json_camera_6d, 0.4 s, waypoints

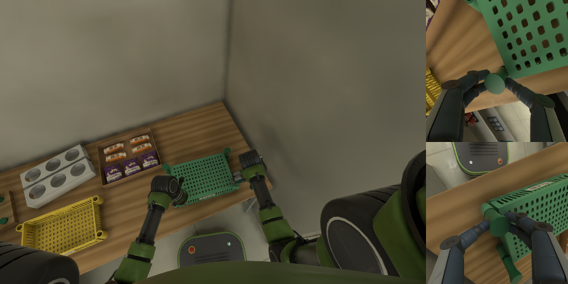R 129 191 953, -36 50 79, -93 -10 -37, 24, tips 0 -19 144, 12 20 146, -12 23 146. L -190 272 905, -35 38 86, 90 40 19, 23, tips 0 20 144, 12 -20 146, -12 -19 146. Base. Camera 1021, 0 -51 -86
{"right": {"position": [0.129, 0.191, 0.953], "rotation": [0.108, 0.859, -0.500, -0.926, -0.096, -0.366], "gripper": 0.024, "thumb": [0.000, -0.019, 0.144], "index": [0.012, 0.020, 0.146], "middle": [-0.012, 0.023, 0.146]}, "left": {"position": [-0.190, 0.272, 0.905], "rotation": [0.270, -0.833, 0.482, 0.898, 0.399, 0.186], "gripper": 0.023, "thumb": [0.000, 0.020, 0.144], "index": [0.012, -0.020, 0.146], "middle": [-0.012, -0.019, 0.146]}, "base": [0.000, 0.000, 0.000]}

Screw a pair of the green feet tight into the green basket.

{"right": {"position": [0.128, 0.192, 0.953], "rotation": [-0.841, 0.465, -0.278, -0.504, -0.859, 0.087], "gripper": 0.009, "thumb": [0.000, -0.005, 0.139], "index": [0.012, 0.006, 0.142], "middle": [-0.012, 0.013, 0.143]}, "left": {"position": [-0.192, 0.273, 0.905], "rotation": [0.982, -0.162, 0.093, 0.175, 0.973, -0.150], "gripper": 0.008, "thumb": [0.000, 0.000, 0.136], "index": [0.012, -0.002, 0.140], "middle": [-0.012, -0.003, 0.140]}, "base": [0.000, 0.000, 0.000]}
